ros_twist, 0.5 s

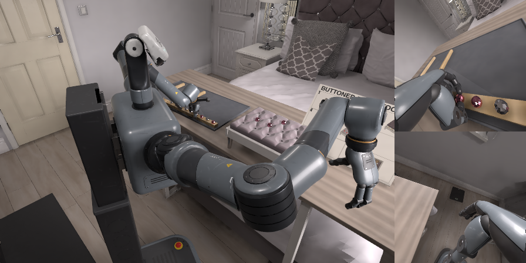R 514 -393 243, 2 45 -89, 0 -89 -45, 96, tips 17 -13 122, 29 102 125, 6 107 124, -18 107 121. L 405 458 23, 0 0 -100, -42 -91 0, 7, tips 18 -29 107, 25 -62 108, 6 -44 73, -13 -40 66. Base. Camera -55 -713 767, 31 77 -56, 92 -38 -2

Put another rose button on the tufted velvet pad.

right_twist: {linear: {x: 0.000, y: 0.000, z: 0.000}, angular: {x: 0.00, y: 0.00, z: 0.00}}
right_gripper: {position: 0.096}
right_thumb: {thumb_x: 0.000, thumb_y: 0.000, thumb_z: 0.000}
right_index: {index_x: 0.000, index_y: 0.000, index_z: 0.000}
right_middle: {middle_x: 0.000, middle_y: 0.000, middle_z: 0.000}
right_ring: {ring_x: 0.000, ring_y: 0.000, ring_z: 0.000}
left_twist: {linear: {x: 0.015, y: -0.009, z: 0.063}, angular: {x: 0.00, y: 0.00, z: 0.00}}
left_gripper: {position: 0.000}
left_thumb: {thumb_x: 0.001, thumb_y: -0.006, thumb_z: -0.002}
left_index: {index_x: 0.000, index_y: 0.006, index_z: -0.001}
left_middle: {middle_x: 0.000, middle_y: 0.000, middle_z: -0.009}
left_ring: {ring_x: 0.000, ring_y: 0.000, ring_z: -0.009}
cmd_vel: {linear: {x: 0.000, y: 0.000}, angular: {z: 0.000}}
